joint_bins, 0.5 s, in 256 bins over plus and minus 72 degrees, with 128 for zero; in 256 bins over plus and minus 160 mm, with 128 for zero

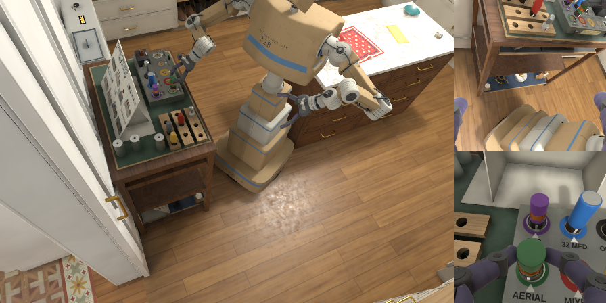R joints 34 45 -57 124 48 -97 124, 472 -348 1033, 68 -29 -68, -40 -92 0, 21, tips 0 -19 145, 0 19 146. L joints 55 68 -28 129 -73 18 -150, 354 221 1148, 26 -69 -67, -61 -66 44, 126, tips 0 75 146, 0 -74 147. Torso joints 589. Base. Camera 1260 525 2224, -45 -28 -85, -63 77 8

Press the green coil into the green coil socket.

126 128 130 127 130 129 125 13 128 128 128 128 128 128 128 128 128 128 128 128 128 255 128 128 128 128 128 128 128 128 128 128
